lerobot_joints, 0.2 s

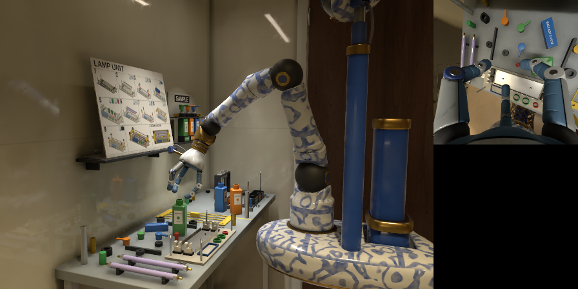R joints -71 20 -77 122 61 50 69, 490 118 177, 32 38 -87, -28 -84 -47, 58, tips 0 -37 147, 32 18 147, -32 19 147. Torso joints 526. Base. Camera -36 1140 430, 35 -93 -8, -94 -35 0
{"j1.pos": -70.7, "j2.pos": 20.0, "j3.pos": -76.9, "j4.pos": 122.0, "j5.pos": 60.8, "j6.pos": 50.4, "j7.pos": 68.8, "grip.pos": 41, "thumb_x.pos": 0.0, "thumb_y.pos": -37.1, "thumb_z.pos": 146.7, "index_x.pos": 32.3, "index_y.pos": 18.3, "index_z.pos": 146.8, "middle_x.pos": -31.8, "middle_y.pos": 18.5, "middle_z.pos": 146.6, "t1.pos": 526.5, "forward.pos": 0.0, "left.pos": 0.0, "turn_left.pos": 0.0}

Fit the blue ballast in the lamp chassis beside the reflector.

{"j1.pos": -59.9, "j2.pos": 27.2, "j3.pos": -73.4, "j4.pos": 118.1, "j5.pos": 68.6, "j6.pos": 56.1, "j7.pos": 81.7, "grip.pos": 41, "thumb_x.pos": 0.0, "thumb_y.pos": -37.2, "thumb_z.pos": 146.7, "index_x.pos": 32.4, "index_y.pos": 19.1, "index_z.pos": 147.0, "middle_x.pos": -32.1, "middle_y.pos": 18.7, "middle_z.pos": 146.6, "t1.pos": 526.2, "forward.pos": 0.0, "left.pos": 0.0, "turn_left.pos": 0.0}
